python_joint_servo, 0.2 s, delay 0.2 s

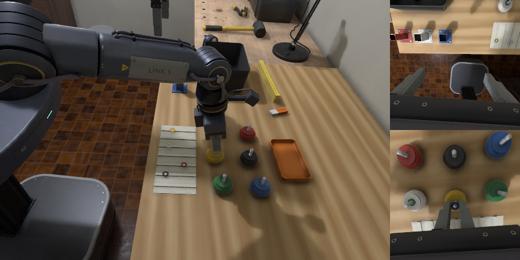R joints -15 68 6 45 -30 65 22, 680 -37 62, 18 2 -98, 8 -100 0, 15. L joints -11 23 -3 77 -19 83 11, 498 223 253, 0 0 -100, 0 -100 0, 110. Torso joints 506. Camera 626 -492 551, -1 71 -70, 100 7 7
right.servo_j([-0.255, 1.187, 0.101, 0.779, -0.515, 1.136, 0.391])
right.gripper.move(0.015)
left.servo_j([-0.196, 0.408, -0.055, 1.350, -0.328, 1.442, 0.198])
left.gripper.move(0.110)
torso.move(0.506)

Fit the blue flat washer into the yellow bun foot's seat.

right.servo_j([-0.253, 1.320, 0.123, 0.506, -0.475, 1.376, 0.306])
right.gripper.move(0.012)
left.servo_j([-0.196, 0.409, -0.055, 1.349, -0.327, 1.443, 0.198])
